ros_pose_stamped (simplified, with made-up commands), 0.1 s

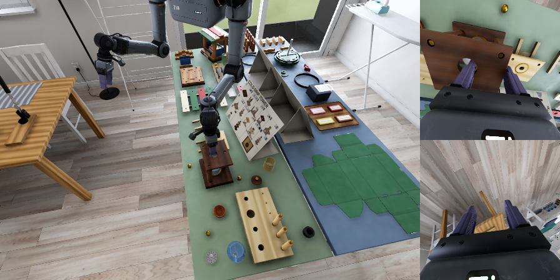R 507 -268 370, 42 -2 -91, 74 58 33, 64. L 428 354 177, -1 1 -100, -66 -75 0, 63. Base. Camera 902 709 974, -50 -38 -78, -57 82 -3
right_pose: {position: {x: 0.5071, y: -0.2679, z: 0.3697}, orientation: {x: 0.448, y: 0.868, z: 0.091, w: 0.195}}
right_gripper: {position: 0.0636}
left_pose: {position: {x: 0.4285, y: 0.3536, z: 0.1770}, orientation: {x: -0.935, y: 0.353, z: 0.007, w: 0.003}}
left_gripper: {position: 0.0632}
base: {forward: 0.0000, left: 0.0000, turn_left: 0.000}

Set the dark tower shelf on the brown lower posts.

right_pose: {position: {x: 0.5068, y: -0.2680, z: 0.3695}, orientation: {x: 0.448, y: 0.868, z: 0.091, w: 0.195}}
left_pose: {position: {x: 0.4285, y: 0.3535, z: 0.1719}, orientation: {x: -0.935, y: 0.353, z: 0.007, w: 0.004}}
left_gripper: {position: 0.0534}
base: {forward: 0.0000, left: 0.0001, turn_left: 0.000}
